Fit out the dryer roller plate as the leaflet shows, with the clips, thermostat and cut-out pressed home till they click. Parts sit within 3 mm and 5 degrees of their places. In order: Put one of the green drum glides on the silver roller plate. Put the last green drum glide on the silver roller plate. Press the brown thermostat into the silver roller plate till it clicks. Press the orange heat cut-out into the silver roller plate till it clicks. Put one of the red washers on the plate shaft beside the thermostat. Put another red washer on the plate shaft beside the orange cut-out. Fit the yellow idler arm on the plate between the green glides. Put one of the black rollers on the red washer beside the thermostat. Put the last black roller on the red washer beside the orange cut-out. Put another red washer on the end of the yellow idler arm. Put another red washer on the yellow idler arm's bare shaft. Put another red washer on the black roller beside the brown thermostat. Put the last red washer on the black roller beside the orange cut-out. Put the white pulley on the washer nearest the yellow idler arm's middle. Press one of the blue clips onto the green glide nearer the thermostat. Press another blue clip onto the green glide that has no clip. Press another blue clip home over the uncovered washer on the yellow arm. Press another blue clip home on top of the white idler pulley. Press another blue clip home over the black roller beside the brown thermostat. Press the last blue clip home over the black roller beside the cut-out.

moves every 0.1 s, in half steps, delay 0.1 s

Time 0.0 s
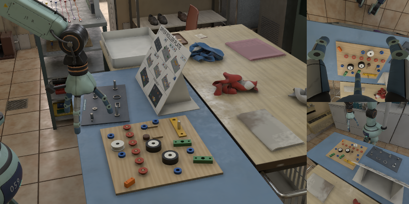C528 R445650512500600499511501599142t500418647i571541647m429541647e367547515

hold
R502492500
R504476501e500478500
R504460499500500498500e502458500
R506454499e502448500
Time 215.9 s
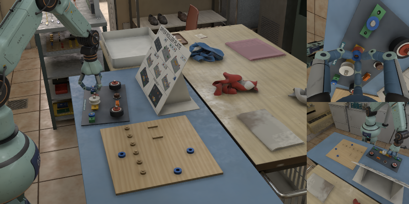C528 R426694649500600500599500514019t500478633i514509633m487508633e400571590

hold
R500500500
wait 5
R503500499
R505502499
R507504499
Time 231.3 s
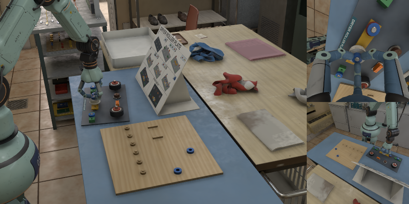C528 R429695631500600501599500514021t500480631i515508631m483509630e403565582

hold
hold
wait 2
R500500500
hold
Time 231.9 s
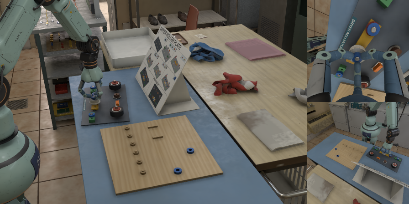C528 R429694631500600500599500514020t500480632i515507632m484509632e402564582

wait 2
Ri490495493m510495494
Rt500503498i495498497m505498497
Rt500499500i501500500m499500500
Rt500497500i502501500m498501500
Rt500495500i504503500m496502500
Rt500495500i507505500m495504501
Rt500497500m497503501
Rt500499500m498502501
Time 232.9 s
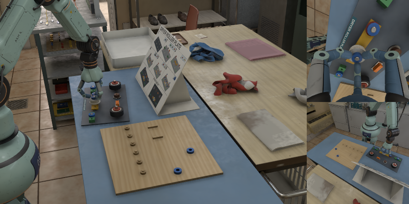C528 R429694631500600500599500514029t500476632i518510632m480510632e402564581

Ri501501500
R502490497
R506474494t500499500i501501500m498501500
R522462478t500498500i502502500
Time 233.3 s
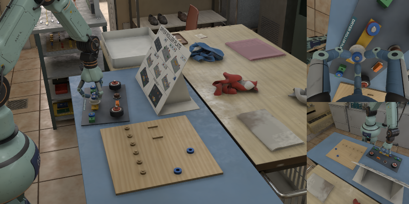C528 R429694631500600500599500514034t500475632i522512632m479512633e402564581

R545458457m498501500
R561466441
R571476432
R575484430500498500500
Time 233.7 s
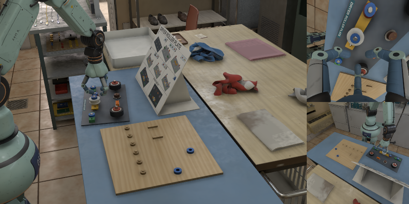C528 R438685622500600500599500514039t500473632i524514632m477513633e404558573

R576490428
R576494428
R576498431
R577500429
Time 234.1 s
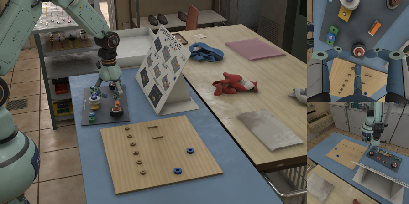C528 R455683606499600501599500515039t500473632i524514632m476514633e411557564

R576500428
R576500428498498499500
R575500430
R577500429
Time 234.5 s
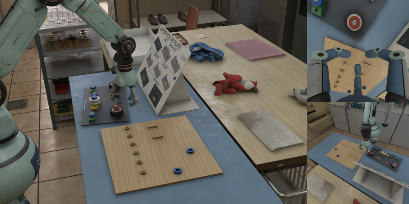C528 R471683590499600500599501515039t500473632i524514632m476514633e419559556

R576500428
R575500430499500497500
R575500430
R575500430
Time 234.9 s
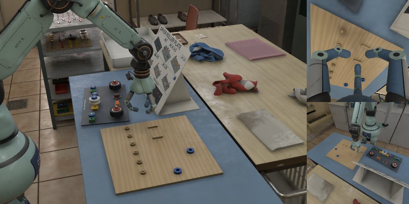C528 R488683574499600500599501515039t500473632i524514632m476514633e427563549

R576502428500498500500
R576504428
R578506427
R576512431499500497500
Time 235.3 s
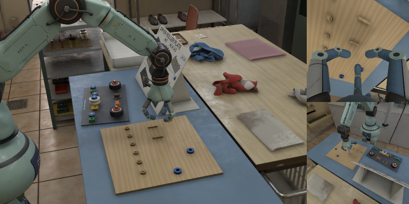C528 R505683558499600500599501516039t500473632i524514632m476514633e436570541

R574520431
R569532436
R563544442
R545550457
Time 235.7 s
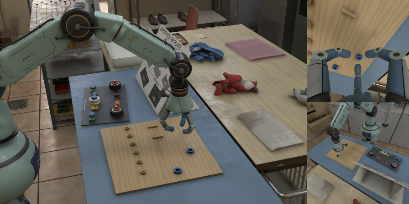C528 R521688543499600500599501516039t500473632i524514632m476514633e445582534

R526550475
R512538491
R504524498
R500514500
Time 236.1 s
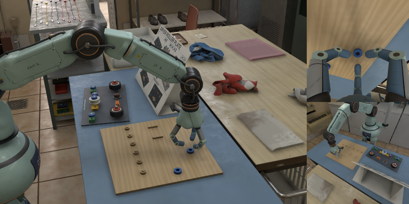C528 R528698536499600500599501516039t500473632i524514632m476514633e451594531

R502508501
R500504500500498500500
R499502502
hold
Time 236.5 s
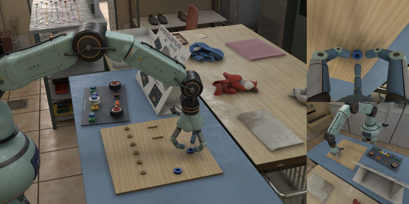C528 R528700536500600500599500517039t500473632i524514632m476514633e452595531

hold
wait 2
R501504498
R502506497
R502508497
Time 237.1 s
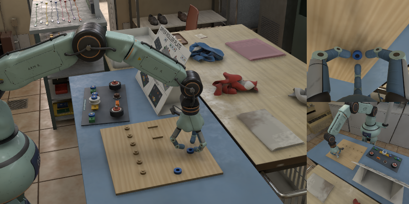C528 R528700536500600500599500517039t500473632i524514632m476514633e452595531

R499508497500502500500
R498508499
R500508500
R500508500
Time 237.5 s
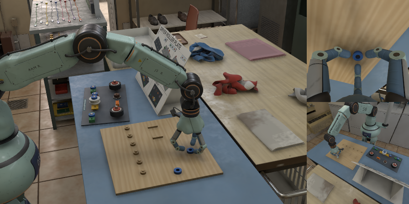C528 R528702535500600500599500516039t500473632i524514632m476514633e452596531

R500506500
R500504500
hold
hold
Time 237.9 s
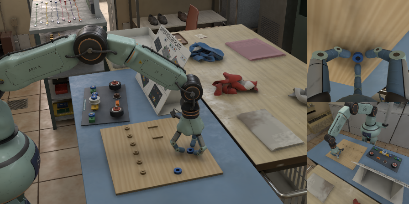C528 R528703535500600500599500516039t500473632i524514632m476514633e452597531

Rt500503500i498499500m502499500
Rt500506500i496497500m505498500
hold
Rt500504500i496497500m504497500
Ri496498500m504497500
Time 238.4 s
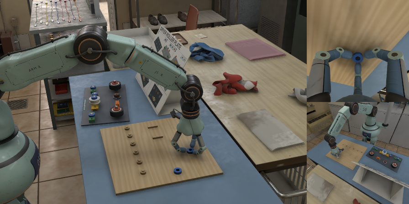C528 R528704535500600500599500516030t500478632i520512632m480512633e452597531

Rt500502500i496498500m504497500
Rt500503500i496498500m505497500
Rt500504500i496498500m505498500
Rt500499500i499499500m501499499
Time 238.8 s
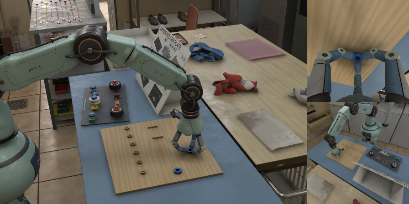C528 R528703535500600500599500516021t500481633i517509633m485509634e452597531

Rt500502498i495497497m505497496
hold
R499488502t500504498i494497497m506497497
R498468503
R489446519
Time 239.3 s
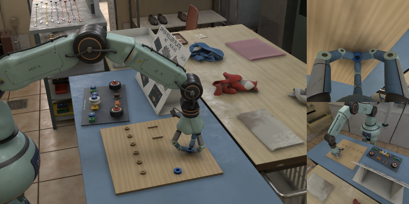C528 R528700536500600500599500516020t500480633i516509633m485508633e452595531

R476432539t500505497i494497496m506496496
R464434560
R453448575t500506497i492496495m507495495
R446466587
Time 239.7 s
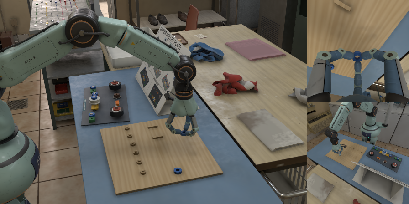C528 R522688546500600500599500516020t500481632i516509633m485508633e447585535

R446478591t500507496i491495494m509494494
R445486593
R443492592t500508495i490494493m510494493
R446498591i489494492m511493492
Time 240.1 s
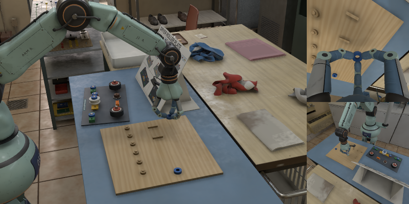C528 R508683569500600500599500516020t500481633i516509633m485508633e437574547

R445500593
R445500593500502500500
R445500593
R446500591
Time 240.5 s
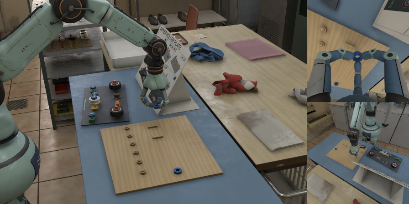C528 R498683587501600499599499515020t500481633i516509633m485508633e433571554

R443500592501500503500
R443500592
R445500593
R445500593
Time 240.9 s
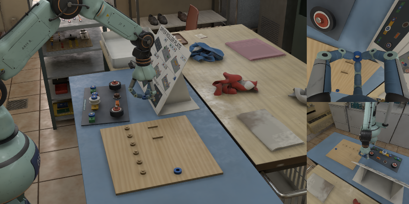C528 R485683607500600499599500515020t500481633i516509633m485508633e427571564

R445500593502502501500
R445500593
R443500592
R445500593
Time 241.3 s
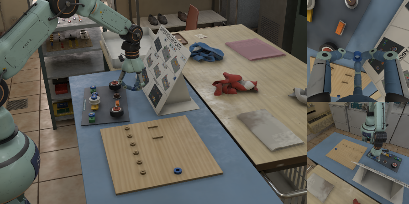C528 R473683628500600500599500514020t500481633i516509633m485508633e421573575

R445500593
R445502593
R445504593
R446508591500500500500
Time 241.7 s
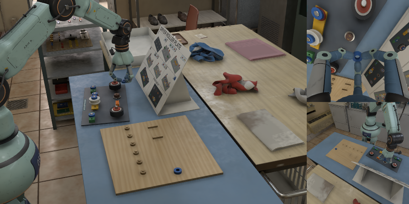C528 R459684651500600500599500514020t500481633i516509633m485508633e414581588

R447510589t500509495i489493492m510492493
R456514574
R466516556
R480518535
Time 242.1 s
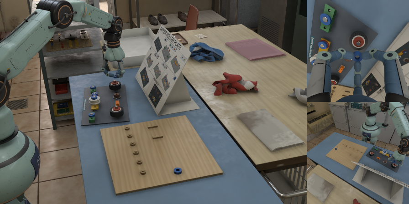C528 R450686667500600499599500514020t500481633i516509633m485508633e410589596

R491518516
R497514505
R501508503
hold
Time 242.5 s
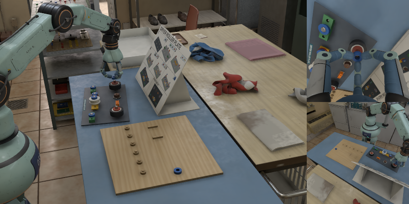C528 R448689670500600500599500514020t500480633i516509633m485508633e409594599

hold
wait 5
R498502499
hold
R498504499
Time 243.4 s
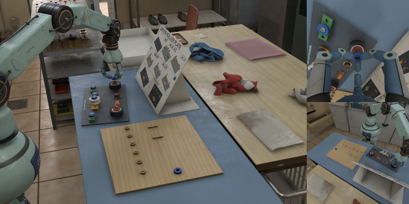C528 R448690670500600500599500514020t500480633i516509633m485508633e409594599

R500508500
R500510500
R500510500
R500510500
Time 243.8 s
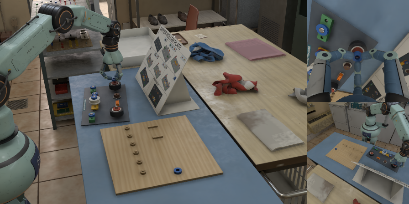C528 R448692670500600500599500514020t500480633i516509633m485508633e409595600

R500510500
R500510500
R500510500
R500510500
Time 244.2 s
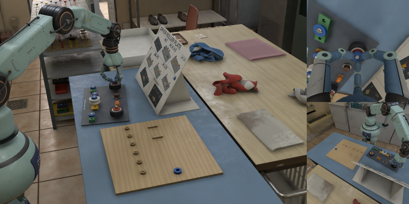C528 R448694670500600500599500514020t500480633i516509632m485508633e409596600

R500510500
R500514500
R500518500
R500522500
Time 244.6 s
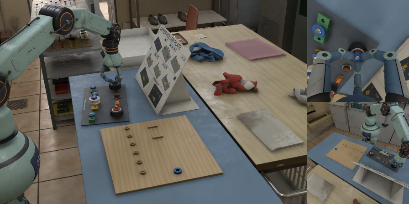C528 R448694670500600500599500514020t500480633i515509632m485508633e409596600

R500524500
R500526500t500509496i489494494m512494492
hold
R501502503
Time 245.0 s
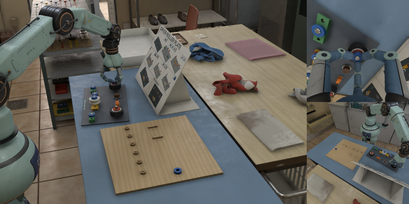C528 R448695670500600501599500514021t500480631i516509631m485508632e409596600

hold
hold
hold
hold
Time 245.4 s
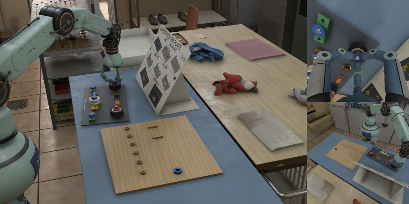C528 R448695670500600500599500514020t500481632i515509632m485508633e409596600

hold
R500502500
R500500500t500507497i492495495m509495494
Rt500502499i497498498m503498498
Rt500499500i501500500m499500500
Rt500496500i503502500m497502500
Rt500494500i505503500m495503500
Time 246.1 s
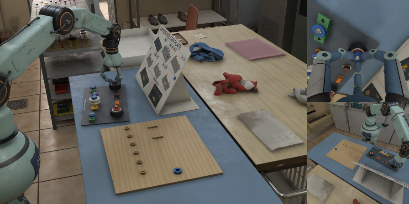C528 R448694670500600500599500514021t500480632i516509632m484508633e409596600

Ri505503500m493504500
Rt500498500m496503500
hold
R498498499
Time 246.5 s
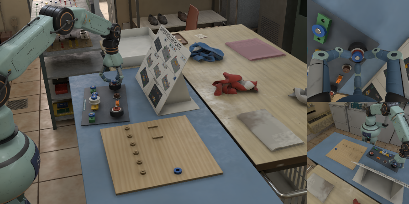C528 R448695670500600500599500514034t500475633i521512632m478512633e409596600

R501484494
R506468485t500498500i503501500m498501499
R518460457
R528462431t500498500
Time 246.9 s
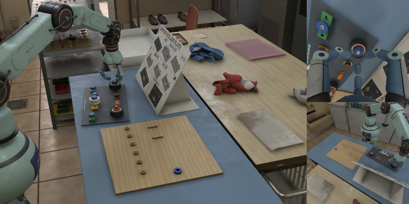C528 R449690667500600500599500514036t500474633i522513632m478513633e409593599

R536470412
R540480405
R541488404
R541494404
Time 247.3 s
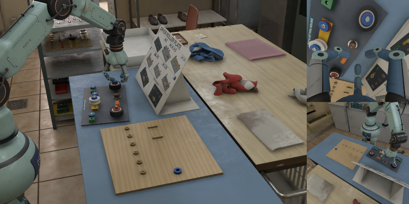C528 R457684648500600500599500514038t500473633i524513632m477514632e412578587

R541496404
R542498402
R542500402
R541500404
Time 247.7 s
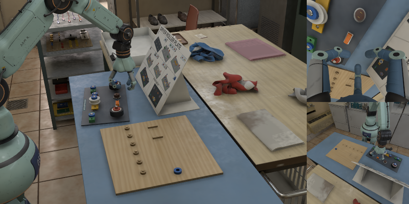C528 R467683623500600500599500515039t500473633i524513632m477514632e418568573

R541500404
R541500404
R542500402
R540502401498498499500
